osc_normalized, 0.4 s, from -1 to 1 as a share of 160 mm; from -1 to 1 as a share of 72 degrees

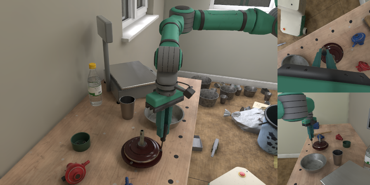R 21 634 131, 0 0 -100, -12 99 0, 17. Camera -455 1011 637, 75 -43 -50, -50 -87 1

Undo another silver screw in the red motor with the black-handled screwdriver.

[-0.001, 0.017, -0.003, -0.002, -0.001, -0.634, 0.87]
